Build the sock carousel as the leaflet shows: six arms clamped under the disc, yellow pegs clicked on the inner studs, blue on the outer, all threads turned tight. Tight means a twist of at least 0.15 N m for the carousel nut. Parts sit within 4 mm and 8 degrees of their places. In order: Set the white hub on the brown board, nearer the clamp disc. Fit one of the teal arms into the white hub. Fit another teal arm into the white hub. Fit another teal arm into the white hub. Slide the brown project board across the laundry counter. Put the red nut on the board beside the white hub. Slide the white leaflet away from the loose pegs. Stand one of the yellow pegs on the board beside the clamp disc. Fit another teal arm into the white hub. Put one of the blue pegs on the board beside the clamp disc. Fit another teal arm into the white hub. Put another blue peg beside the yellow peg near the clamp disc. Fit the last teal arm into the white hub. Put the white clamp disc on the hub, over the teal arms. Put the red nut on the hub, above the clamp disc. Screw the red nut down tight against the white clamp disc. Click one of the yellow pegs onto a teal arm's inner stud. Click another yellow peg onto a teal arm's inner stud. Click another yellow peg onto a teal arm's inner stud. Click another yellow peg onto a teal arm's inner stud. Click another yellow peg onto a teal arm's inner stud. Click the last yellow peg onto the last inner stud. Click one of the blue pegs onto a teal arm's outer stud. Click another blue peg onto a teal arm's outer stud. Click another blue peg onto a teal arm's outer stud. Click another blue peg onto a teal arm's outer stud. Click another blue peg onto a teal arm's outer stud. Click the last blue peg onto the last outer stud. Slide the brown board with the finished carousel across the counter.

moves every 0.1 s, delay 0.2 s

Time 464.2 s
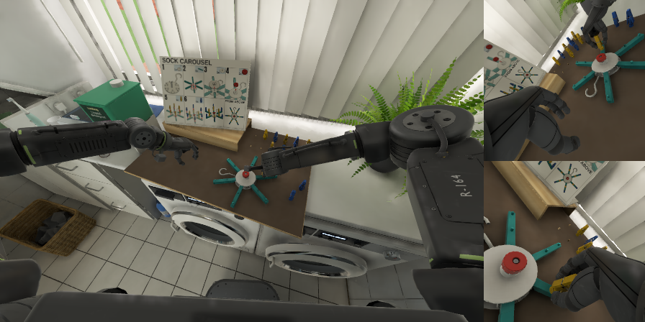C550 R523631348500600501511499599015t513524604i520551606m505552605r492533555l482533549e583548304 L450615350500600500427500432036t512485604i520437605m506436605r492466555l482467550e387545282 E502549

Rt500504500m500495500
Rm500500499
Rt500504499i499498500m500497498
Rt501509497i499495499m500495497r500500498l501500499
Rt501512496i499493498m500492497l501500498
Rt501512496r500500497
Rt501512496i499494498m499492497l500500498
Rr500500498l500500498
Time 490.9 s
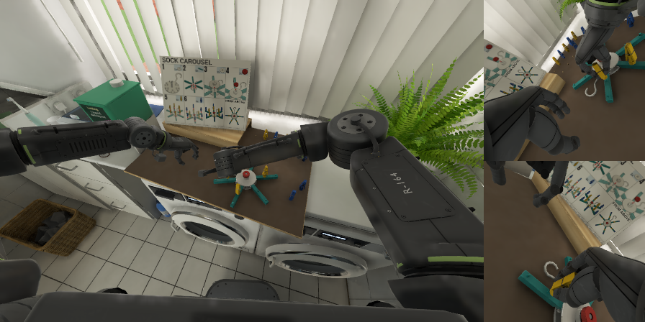C550 R485628344500600500490500600006t512529604i520547607m505549605r492536547l482535543e557553309 L450614350500600500427500432036t512485604i520437605m506436605r492466555l482467550e387545282 E502549

R502499499502507505500
R503499498504513509500
R503499498504512508500
Re500501500
R502499499501503502500
hold
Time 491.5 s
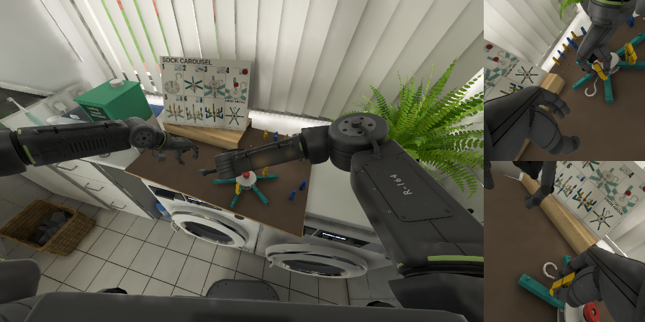C550 R486628344494600503500497600006t512529604i520547607m505549605r492536547l482535543e558556309 L450614350500600500427500432036t512485604i520437605m506436605r492466555l482467550e387545282 E502549

hold
hold
R501500499t504520492i497487494m499492496
R501501499t504523490i497485493m499490495
R501503499t504524489
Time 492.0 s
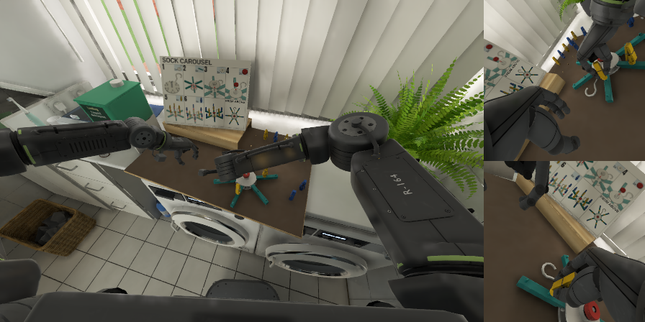C550 R486628344492600504503496600006t512529604i520547607m505549605r492536547l482535543e558555309 L450614350500600500427500432036t512485604i520437605m506436605r492466555l482467550e387545282 E502549

R501505499t504524490
R501506499
R501507499
R501507499
R501507499
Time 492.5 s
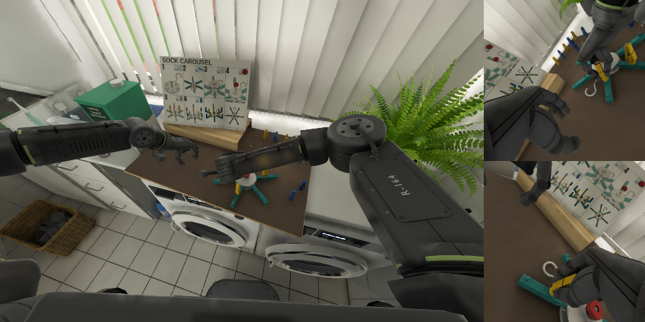C550 R486630344492600504503496600005t512529605i522545606m504549605r492536547l482535543e558556309 L450614350500600500427500432036t512485604i520437605m506436605r492466555l482467550e387545282 E502549

R501508499
R501510499t506525490
R501511499
R501510499
R501509498
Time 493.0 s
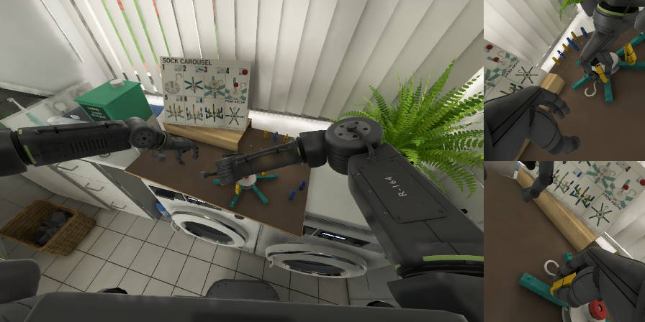C550 R486632345492600504503496600005t512529605i522545605m504548604r492536547l482535543e558558310 L450614351500600500427500432036t512485604i520437605m506436605r492466555l482467550e387545283 E502549

hold
hold
R501500500500500500500
hold
hold
hold
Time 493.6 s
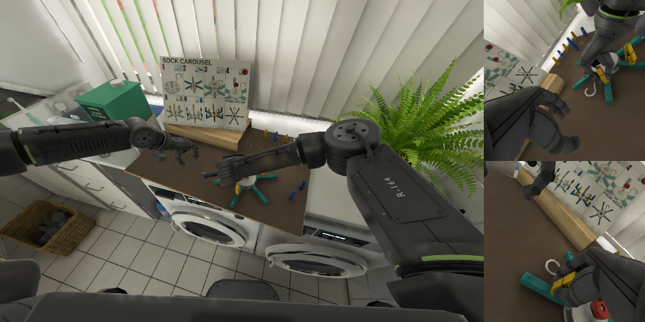C550 R485632345492600504503496600005t512528605i522545605m504548604r492536547l482535543e557559310 L450614351500600500427500432036t512485604i520437605m506436605r492466555l482467550e387545283 E502549

R501499499t506526489i494486494m500492497
hold
hold
hold
R501499499
hold
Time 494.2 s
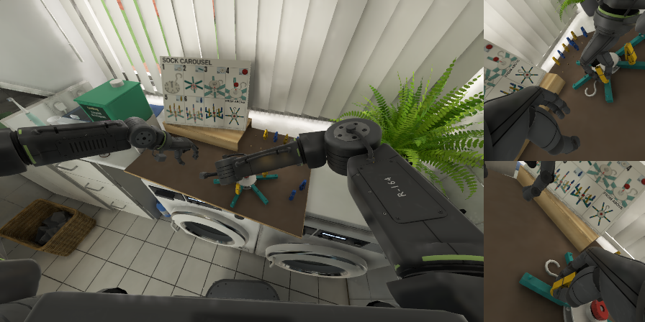C550 R485632345492600504503496600006t512529605i518546606m504548604r492536547l482535543e558558309 L450614350500600500427500432036t512485604i520437605m506436605r492466555l482467550e387545283 E502549

hold
hold
Rt504524490i499486494
Rt502512496i500493497m500496498
Rt500499500i501500500m500500501
Ri500501500m500501500
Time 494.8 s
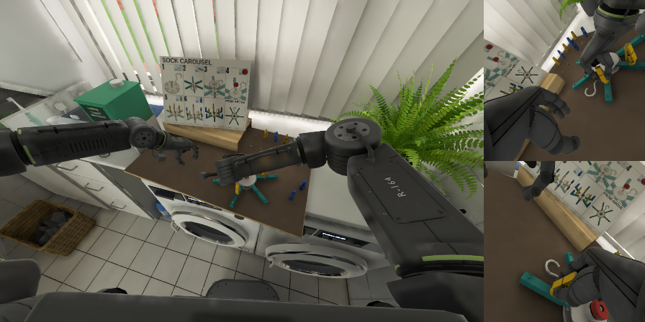C550 R485632345492600504503496600005t513529605i517546606m504548605r492536547l482535543e558558309 L450614350500600500427500432036t512485604i520437605m506436605r492466555l482467550e387545282 E502549

Rt500499500i499501500m500502500
Rt501499500i499502500m500502500
Rt501497500i499503500m500503500
Rt501492499i500511499m500509500r500500502l501498502
Rt500493499i502510499r500499503l500499504
Rt500496499i503507499m501505500r500498506
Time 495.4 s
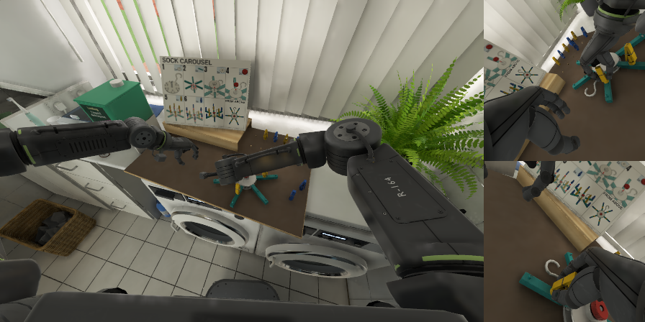C550 R485632345492600504503496600014t513525605i516550606m504552605r492536547l482535543e558558309 L450614350500600500427500432036t512485604i520437605m506436605r492466555l482467550e387545282 E502549

Rt500499500l500500502
R501495498r500500503l500500503
R502488498i501500500r500500502
R503478497
R505469495i500501500r500499502l501499502
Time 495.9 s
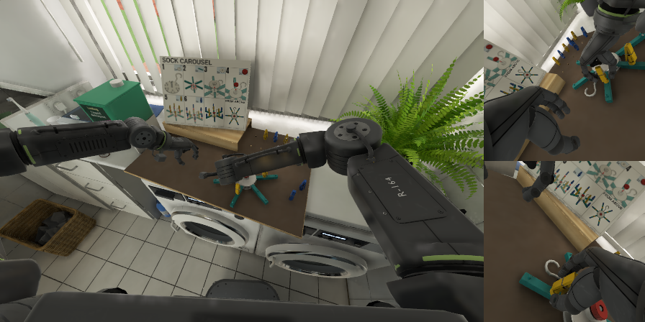C550 R485631344492600504503496600027t513519604i519559605m505559605r492534553l482533548e558558309 L450614350500600500427500432036t512485604i520437605m506436605r492466555l482467550e387545282 E502549

R514464490500501500500t500503500i500499500m500499500e517476500
R524464483499502499500t500508499i500497500m500497500r500500499l501500500e525469497
R539471482499503499500t500502500i500499500m500499500r499500500l500501500e534468494
R552479488499503498500t500498500m500501500e544473490
R562486501499504498500r500500501l500500501e551480486
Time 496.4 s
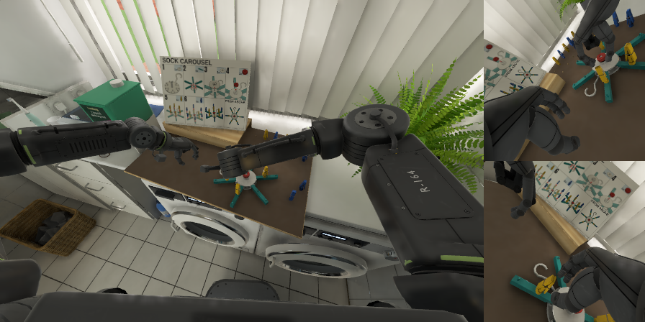C550 R490619341492600504504496600021t513524604i520557605m505557605r492534555l482533550e563550309 L451614350500600500427500432036t512485604i520437605m506436605r492466555l482467550e387545282 E502549

R568492515499505498500e553489483
R571497526498505498500e550494481
R572499532499505497500e548496479
R573500534499505497500e543497478
R573499534499505497500e538497478
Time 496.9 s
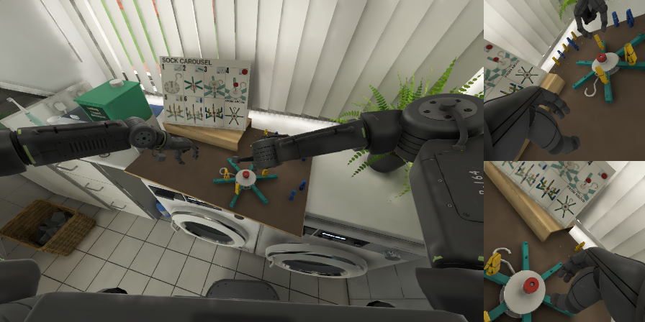C550 R515614345494600504510497599025t513520604i520558605m505559605r492534556l482533550e582543304 L450614350500600500427500432036t512485604i520437605m506436605r492466555l482467550e387545282 E502549

R573499534499505498500e533498479
R572499534499505498500e528500481
R572499535500505498500e523500483
R571500536500505498500
R568501539500504498500
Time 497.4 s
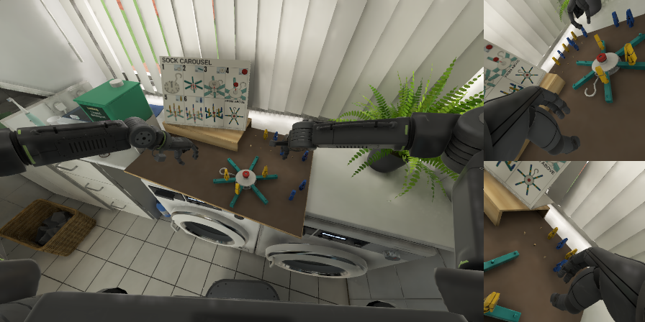C550 R545615360498600502516499599025t513520604i520558605m505559605r492534556l482533550e598542295 L450614350500600500427500432036t512485604i520437605m506436605r492466555l482467550e387545282 E502549

R563504544500504498500
R555508550500504498500
R547512555
R536516551500503498500e468523524
R526518542e466524523
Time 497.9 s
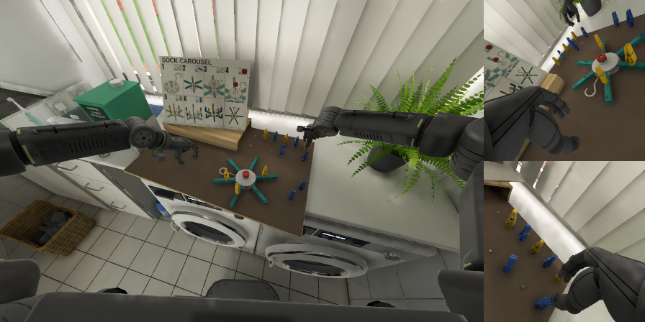C550 R571616378500600500522500598025t513520604i520558605m505559605r492534556l482533550e602544292 L450614350500600500427500432036t512485604i520437605m506436605r492466555l482467550e386545282 E502549

R516515528
hold
hold
hold
hold
